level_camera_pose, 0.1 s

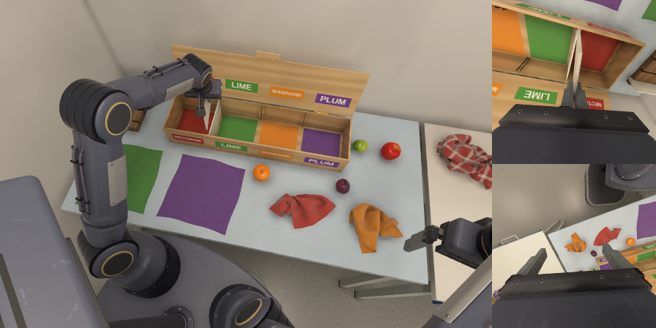R 342 531 69, 0 100 0, -90 0 44, 110. L -128 796 620, 1 94 34, -100 0 5, 3. Base. Camera 1003, 0 90 43, 100 0 0
R586633267500600500410500544110 L468699405501594534400500505003 B500500500

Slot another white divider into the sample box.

L479699403502594534400499509000
